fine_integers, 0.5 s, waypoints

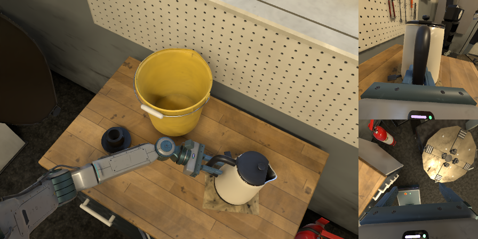R 725 -239 282, 0 0 -100, 0 -100 0, 110. L 658 459 124, 85 -43 -30, -45 -89 0, 23. Camera 421 68 1251, 11 48 -87, 97 -24 0
72508,-23887,28242,31394,-5,-31,11000,65763,45933,12409,22743,-5356,16631,2286

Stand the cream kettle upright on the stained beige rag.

72496,-23871,28237,31405,1,-12,11000,63236,47170,7847,23429,-5527,15855,0
